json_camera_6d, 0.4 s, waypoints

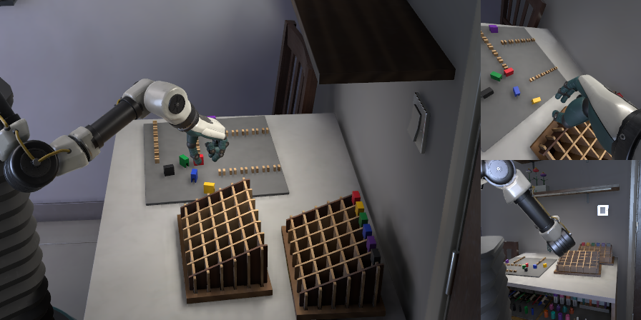R -82 -7 1763, -3 81 58, 85 -29 44, 25, tips 15 27 124, 24 67 126, 6 66 125, -10 40 66, -21 39 59. Base. Camera 1067, -1 -85 -53
{"arm": {"position": [-0.082, -0.007, 1.763], "rotation": [-0.527, -0.507, 0.682, 0.849, -0.291, 0.441], "gripper": 0.025, "thumb": [0.015, 0.027, 0.124], "index": [0.024, 0.067, 0.126], "middle": [0.006, 0.066, 0.125], "ring": [-0.010, 0.040, 0.066], "little": [-0.021, 0.039, 0.059]}, "base": [0.000, 0.000, 0.000]}

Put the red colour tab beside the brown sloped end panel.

{"arm": {"position": [-0.095, -0.032, 1.844], "rotation": [-0.894, -0.267, 0.360, 0.448, -0.498, 0.743], "gripper": 0.025, "thumb": [0.015, 0.027, 0.124], "index": [0.024, 0.067, 0.126], "middle": [0.006, 0.067, 0.125], "ring": [-0.010, 0.040, 0.066], "little": [-0.021, 0.039, 0.059]}, "base": [0.000, 0.000, 0.000]}
